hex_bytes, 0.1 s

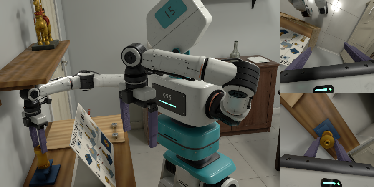R -481 658 1145, 0 100 0, 75 0 -66, 55. L -28 450 833, 0 100 0, 60 0 -80, 128. Base. Camera 810, -2 35 94, 100 6 0

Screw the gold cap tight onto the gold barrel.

7FF800804802800AC8A70800800800800800800000800800800
